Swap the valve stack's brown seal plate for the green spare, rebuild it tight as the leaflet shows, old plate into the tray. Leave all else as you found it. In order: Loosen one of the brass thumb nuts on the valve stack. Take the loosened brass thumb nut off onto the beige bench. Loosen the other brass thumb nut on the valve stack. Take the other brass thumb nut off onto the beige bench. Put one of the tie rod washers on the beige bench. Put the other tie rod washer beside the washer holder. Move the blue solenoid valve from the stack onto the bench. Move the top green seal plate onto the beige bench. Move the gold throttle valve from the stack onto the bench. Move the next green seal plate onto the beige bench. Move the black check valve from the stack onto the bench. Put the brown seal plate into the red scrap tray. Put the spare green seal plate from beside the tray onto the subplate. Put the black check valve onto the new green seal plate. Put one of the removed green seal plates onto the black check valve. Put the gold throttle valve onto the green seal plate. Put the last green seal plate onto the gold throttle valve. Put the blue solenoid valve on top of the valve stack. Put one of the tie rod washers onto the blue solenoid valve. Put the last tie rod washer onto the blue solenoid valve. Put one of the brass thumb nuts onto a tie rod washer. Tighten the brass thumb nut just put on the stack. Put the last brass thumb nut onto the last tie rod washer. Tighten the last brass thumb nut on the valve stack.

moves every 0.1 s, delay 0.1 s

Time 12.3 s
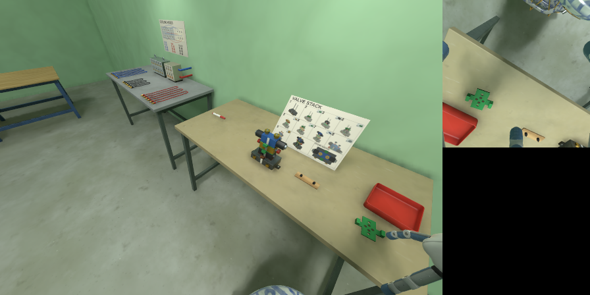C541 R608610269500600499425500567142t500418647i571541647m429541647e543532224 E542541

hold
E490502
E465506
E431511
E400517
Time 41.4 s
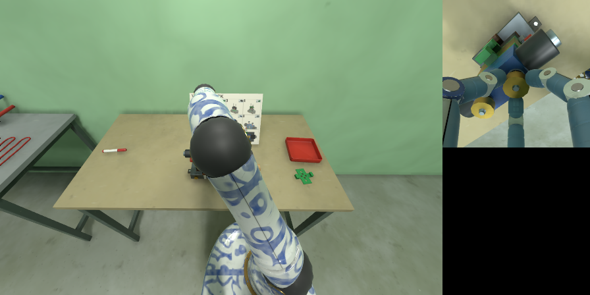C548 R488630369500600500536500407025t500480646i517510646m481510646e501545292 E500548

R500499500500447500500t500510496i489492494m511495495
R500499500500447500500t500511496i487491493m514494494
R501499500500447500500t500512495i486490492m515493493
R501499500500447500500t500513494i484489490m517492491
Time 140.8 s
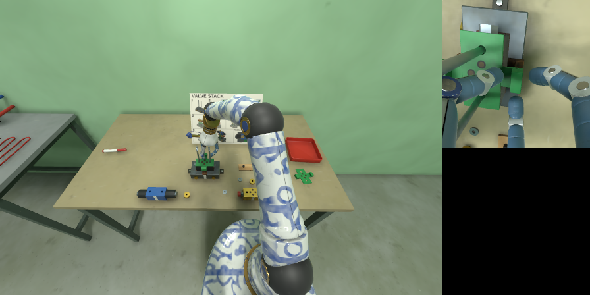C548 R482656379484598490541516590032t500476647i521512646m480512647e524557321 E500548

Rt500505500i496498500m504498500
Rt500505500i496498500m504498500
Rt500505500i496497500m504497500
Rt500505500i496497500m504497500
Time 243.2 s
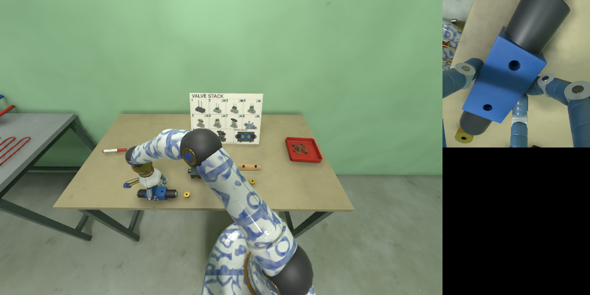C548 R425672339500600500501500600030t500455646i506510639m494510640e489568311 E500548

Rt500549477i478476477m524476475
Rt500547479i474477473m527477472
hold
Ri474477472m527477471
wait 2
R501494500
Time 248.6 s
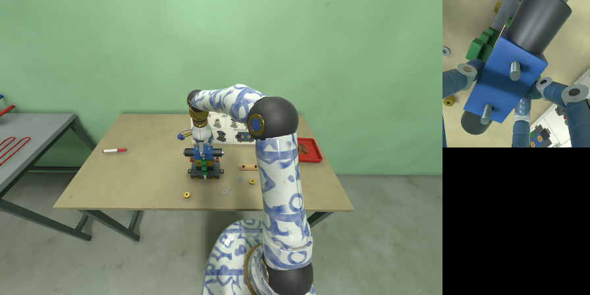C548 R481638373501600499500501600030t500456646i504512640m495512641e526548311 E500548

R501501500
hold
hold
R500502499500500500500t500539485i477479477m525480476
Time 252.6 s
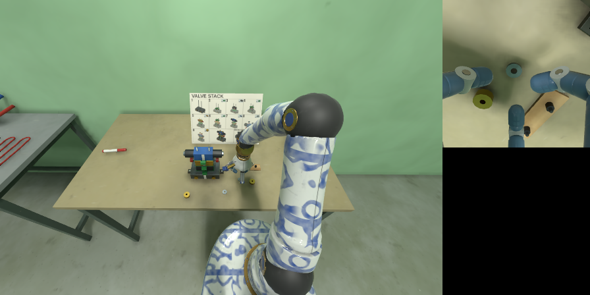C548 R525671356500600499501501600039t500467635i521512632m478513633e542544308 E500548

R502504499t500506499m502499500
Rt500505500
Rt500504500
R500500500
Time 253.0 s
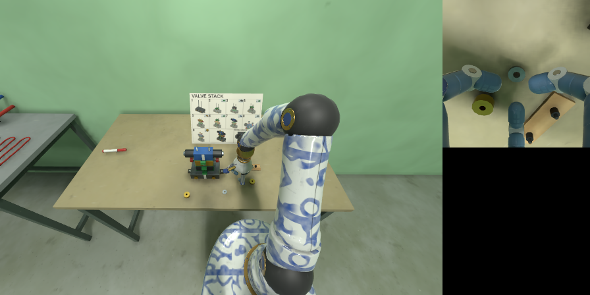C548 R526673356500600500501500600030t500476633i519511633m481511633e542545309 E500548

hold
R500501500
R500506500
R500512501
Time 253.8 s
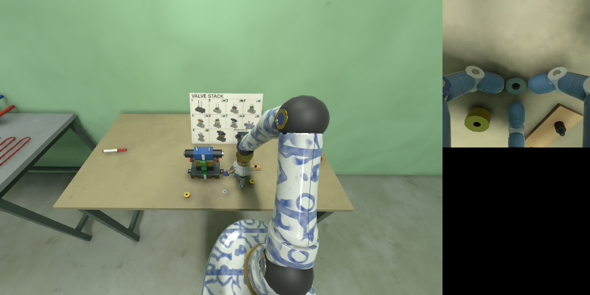C548 R526680356500600500502500600029t500477633i519511633m481511633e541549314 E500548

hold
hold
R500501500t500502500i497498500m503498500
Rt500504500i496497500m504497500
hold
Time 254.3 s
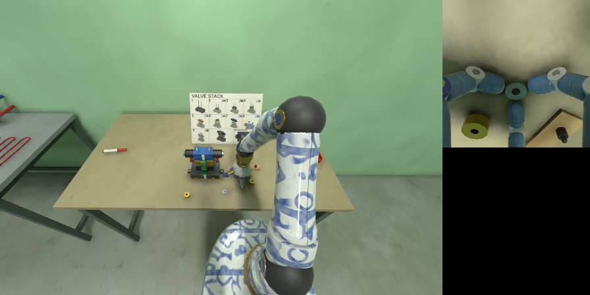C548 R526681356500600500502500600026t500479632i518511632m482511632e540550315 E500548

Rt500504500i496498500m504498500
Rt500503500i496498500m504498500
Rt500503500i496498500m504498500
Rt500499500i499500500m501500500
Rt500502498i496498497m504498497
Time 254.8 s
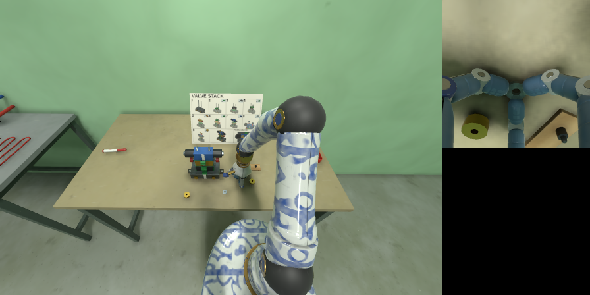C548 R526681356500600500502500600017t500483633i514508633m486508633e540550315 E500548

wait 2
R500500500
R500496500
R500490500
R499480500i496498497m504498497
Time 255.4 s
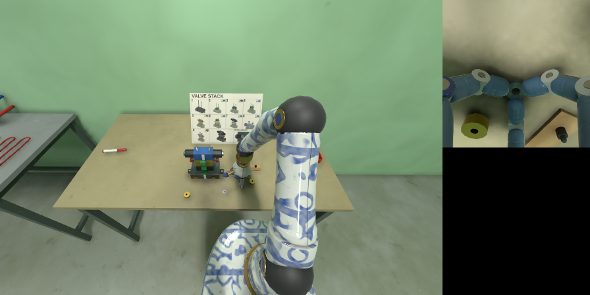C548 R526681356500600500501500600016t500483631i514508632m487508632e541549315 E500548

R498469500i495497497m505497497
R497458500t500503498i494497496
R496449500t500504498m506496496
R494445500i493497496m507496496
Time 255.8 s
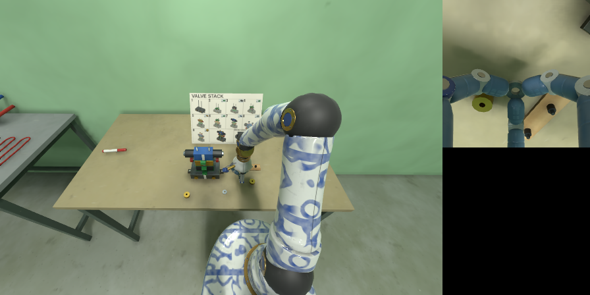C548 R525668356500600501501499600016t500483632i514507632m487507632e541543306 E500548

R492445500t500505497i492496495m508496495
R487447501
R480449503t500506497i491495494m509495494
R470456506t500507496m510495493
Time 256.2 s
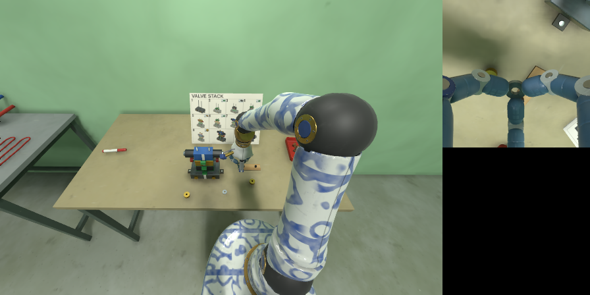C548 R521645356500600501502499600016t500483632i514507632m487507632e540535292 E500548

R462463509i490494493
R455470512t500508495i489494492m511494492
R451477513499500501500
R448484514t500509494i487493491m512493491e489511526
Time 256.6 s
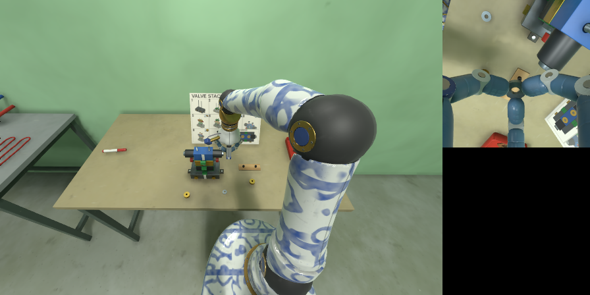C548 R506628360501600501502499600016t500483632i514507632m487507632e536535290 E500548

R448489515
R449495515
R452502513
R465508509
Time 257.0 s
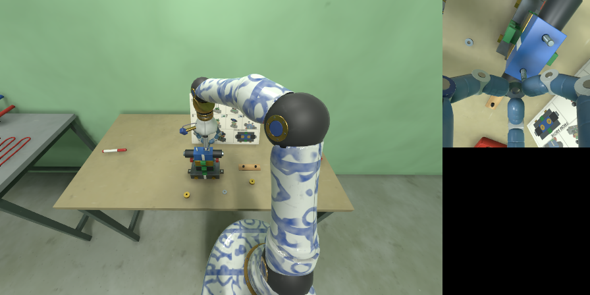C548 R484623366500600500502500600016t500483632i514507632m487507632e529541302 E500548

R480511505
R492508502
hold
R500500500
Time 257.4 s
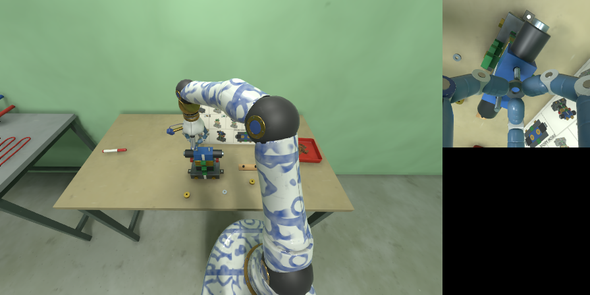C548 R474627369500600500502500600016t500483632i514507632m487507632e524546308 E500548

hold
R500500500
R500504500
R501508501500499500500
R501508501
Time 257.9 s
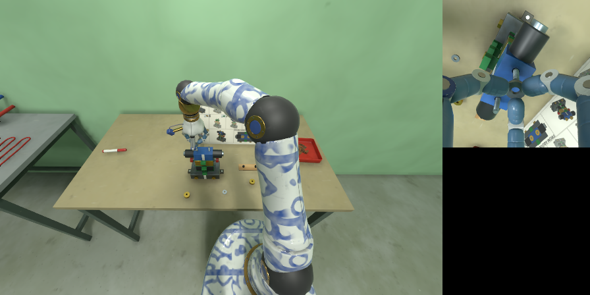C548 R473628369500600500502500600016t500483632i514507632m487507632e524546308 E500548

R500507500
R500506500
R500505500
R500503500
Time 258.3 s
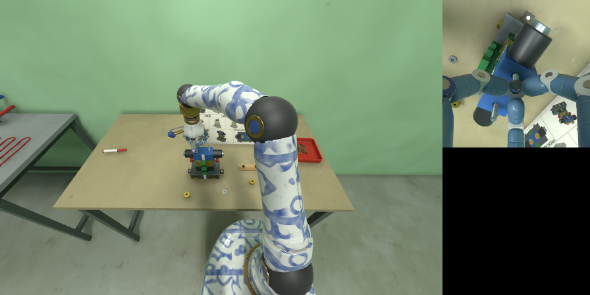C548 R474631369500600500501500600016t500483632i514507632m487507632e524546309 E500548

hold
hold
R500504500
R500508500
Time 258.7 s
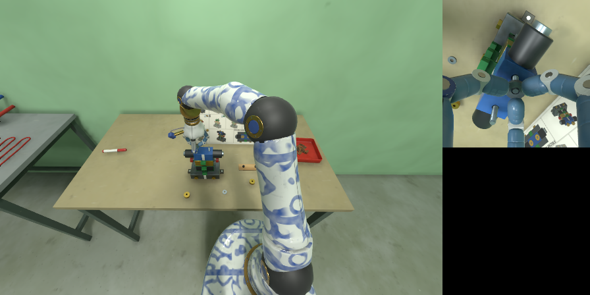C548 R474632369500600500501500600016t500483632i514507632m487507632e524547309 E500548

R500508500
R501507500
R501507499
R500506500
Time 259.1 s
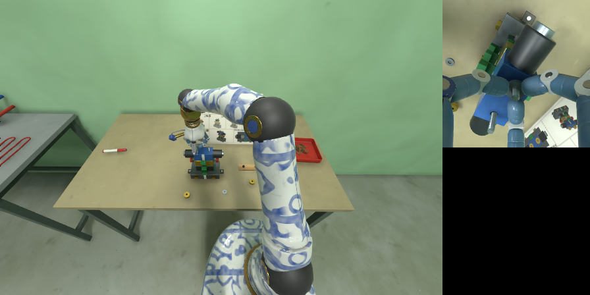C548 R474635369500600500501500600016t500483632i514507632m487507632e523547310 E500548

R500503500
R500501500
Rm512492490
hold
Rt500507495i490495493m510494493
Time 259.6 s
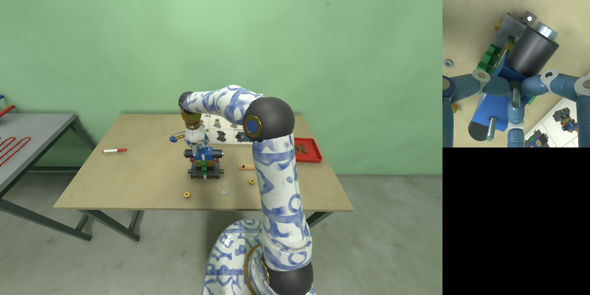C548 R474637369500600500501500600016t500483632i514507632m487507632e523548310 E500548

Rt500503499i496498498m504498498
Rt500499500i501500500m500501500
Rt500498500i501501500m499501500
Rt500497500i502501500m498501500
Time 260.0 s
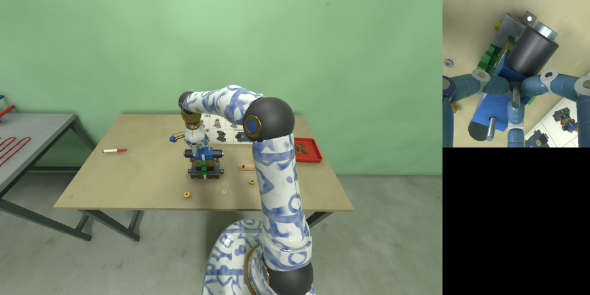C548 R474637369500600500501500600016t500483632i514507632m487507632e523548310 E500548

Rt500495500i505503500m495503500
Rt500497500m495503500
Ri503503500
hold
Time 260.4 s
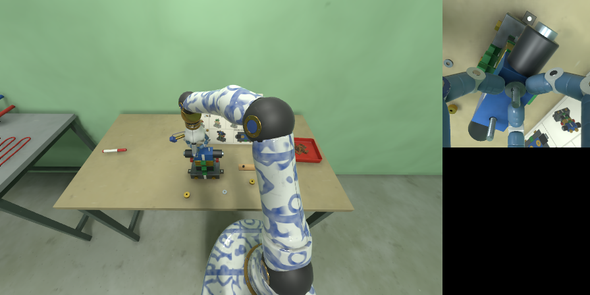C548 R474637369500600500501500600026t500478632i518510632m483510632e523548310 E500548

hold
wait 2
R500491500
R500481500
R501469499
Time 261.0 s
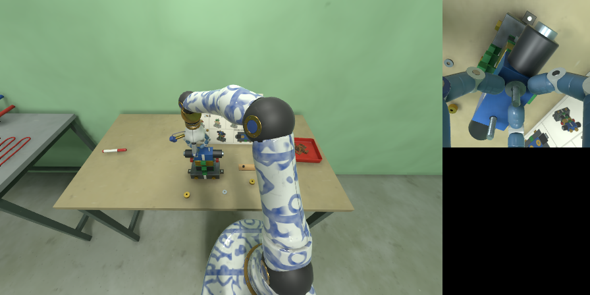C548 R474635369500600500501500600027t500478632i518511632m481511632e523547310 E500548

R504463496
R516475485
R528493474
R533512469
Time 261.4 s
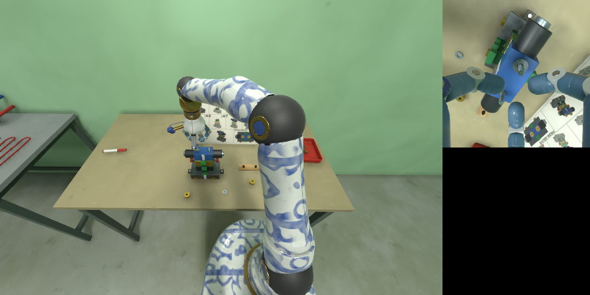C548 R477623367500600501501499600027t500478632i519511632m481511632e526542304 E500548

R532525469
R530534472
R528538474
R525541476
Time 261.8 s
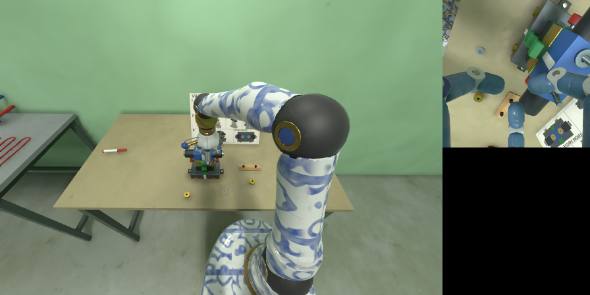C548 R490632354499600501501499600027t500478632i519511632m481511632e532536292 E500548

R522543479
R520545481
R518547484
R515548487500501499500
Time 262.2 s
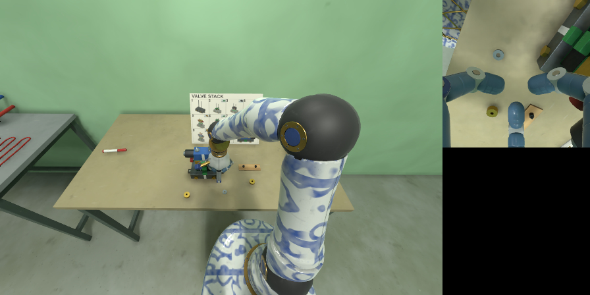C548 R500651344500600500501500600027t500478632i519511632m481511632e533536292 E500548

R511546489
R507535492500500500500
R504523496e499509515
R502511499e501505508
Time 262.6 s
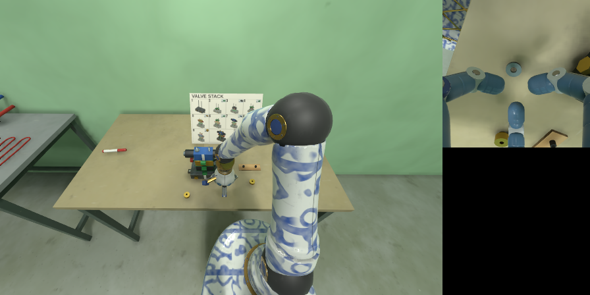C548 R505670339500600500501500600027t500478632i518511632m481511632e532540302 E500548

hold
hold
hold
hold
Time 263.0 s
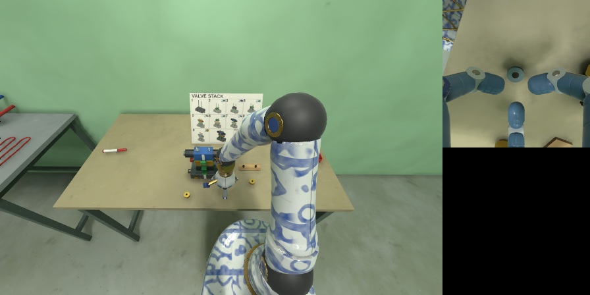C548 R505673339500600500501500600027t500478632i518511632m481511632e532542304 E500548

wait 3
R501506500
R501512500
R500515500
R500515500
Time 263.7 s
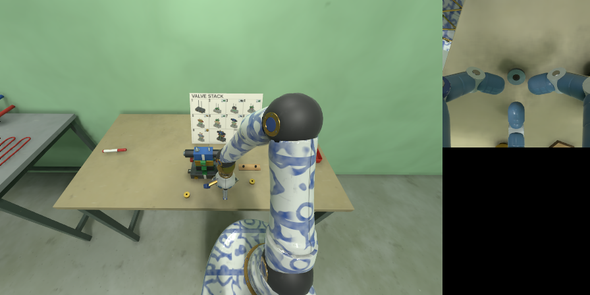C548 R506675339500600500501500600027t500478632i518511632m481511632e531543306 E500548

R500513500
R500509500
R500505500
hold
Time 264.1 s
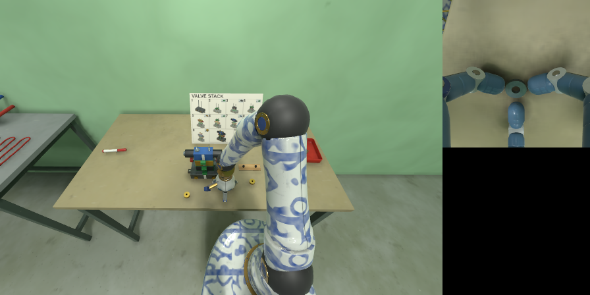C548 R506681339500600500501500600027t500478632i518511632m481511632e529546310 E500548

Rm500500501
Rt500503501i498499501m502499501
Rt500505501i496498501m504498501
hold
Rt500504500i496497500m504497500
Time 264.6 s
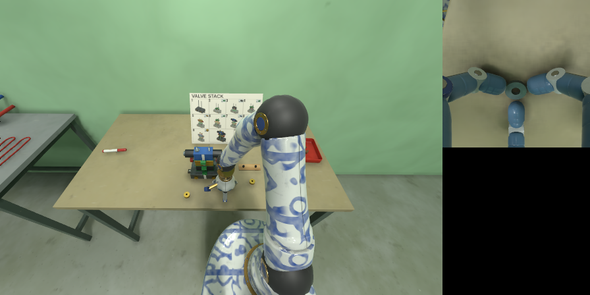C548 R506681339500600500501500600024t500481633i517510633m483510633e529546310 E500548

Rt500504500i496497500m504497500
Rt500504500i496497500m504497500
Rt500501499i497498498m503499498
Rt500502497i495497496m505498496
hold
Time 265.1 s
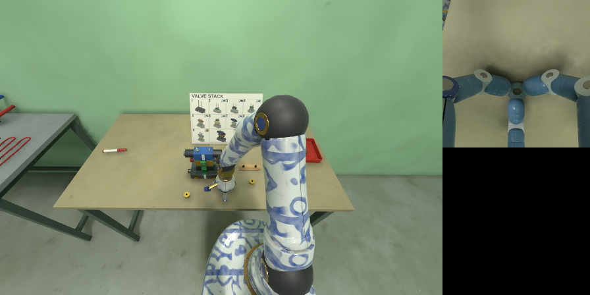C548 R505681339500600500501500600016t500484633i514508634m486508633e529546310 E500548

Rt500502498m504498497
hold
hold
R500496500
R500491500
